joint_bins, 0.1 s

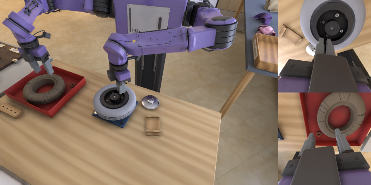R joints 126 86 58 112 -49 -113 62, 430 -420 171, 0 0 -100, 0 -100 0, 56. L joints 102 11 79 93 -49 -97 62, 440 -49 145, 0 0 -100, -73 -68 1, 8. Torso joints 713. Base. Camera 888 120 637, -67 -13 -73, -21 98 2

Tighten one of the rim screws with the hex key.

128 128 128 128 128 128 128 153 124 128 133 127 126 121 107 0 128 128 128 128
